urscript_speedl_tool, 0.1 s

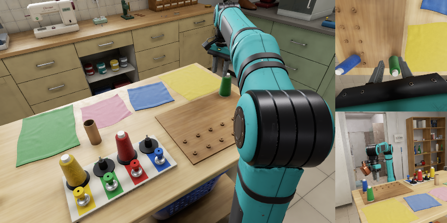R 200 420 780, -1 100 -1, -69 0 73, 39. Camera 579, -3 63 78, 100 6 0

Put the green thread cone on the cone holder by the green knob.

speedl(in_tool([-0.130, -0.003, 0.007, 0.00, 0.00, 0.00]), a=5)
rq_move(164)
